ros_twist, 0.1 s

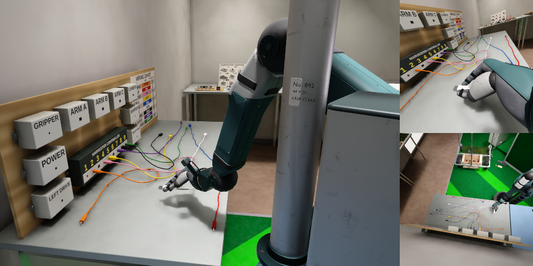R 101 648 62, -48 68 -56, 82 58 0, 4, tips 16 33 125, 15 59 126, 6 45 64. Base. Camera -386 36 491, 69 66 -31, 69 -72 -1

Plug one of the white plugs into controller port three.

twist: {linear: {x: 0.031, y: -0.006, z: -0.004}, angular: {x: 0.00, y: 0.00, z: -0.05}}
gripper: {position: 0.000}
thumb: {thumb_x: 0.000, thumb_y: 0.000, thumb_z: 0.000}
index: {index_x: 0.000, index_y: 0.000, index_z: 0.000}
middle: {middle_x: 0.000, middle_y: 0.000, middle_z: 0.000}
cmd_vel: {linear: {x: 0.000, y: 0.000}, angular: {z: 0.09}}
